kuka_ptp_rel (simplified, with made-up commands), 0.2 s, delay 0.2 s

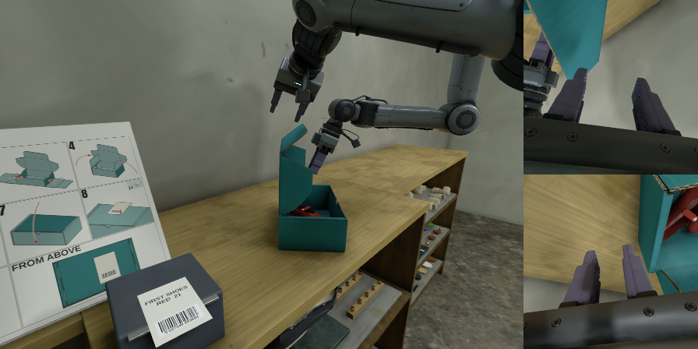R joints -6 0 -2 106 -13 -76 12, 477 -206 121, 40 6 -92, -5 100 5, 30. L joints 45 20 -38 90 -70 -25 25, 566 -15 320, 28 -66 -69, 93 3 36, 55. Torso joints 719. Base. Camera 553 663 349, 11 -96 -28, -99 -11 -1

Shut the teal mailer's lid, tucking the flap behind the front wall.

R: PTP_REL {A1 8.95, A2 -1.03, A3 0.82, A4 -11.65, A5 0.66, A6 -2.27, A7 -0.53}
R: GRIP(69.6)
L: PTP_REL {A1 -2.68, A2 0.18, A3 -1.01, A4 -0.99, A5 2.14, A6 0.49, A7 -2.02}
